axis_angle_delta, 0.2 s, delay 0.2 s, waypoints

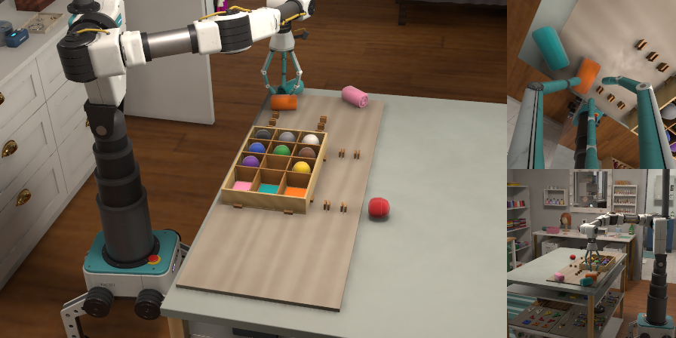R 516 236 95, -1 -1 -100, -2 -100 1, 49, tips 0 -31 200, 27 15 199, -27 15 200. Base. Camera 668 -1788 1158, -11 82 -56, 99 10 -4

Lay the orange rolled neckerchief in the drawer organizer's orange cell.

position: 0.3 0.9 -1.3; rotation: 0.14 -0.08 0.99 4.2; gripper: 4.8; index: 0.0 0.0 0.0; middle: 0.0 -0.1 -0.1
base: 0.0 0.0 0.1
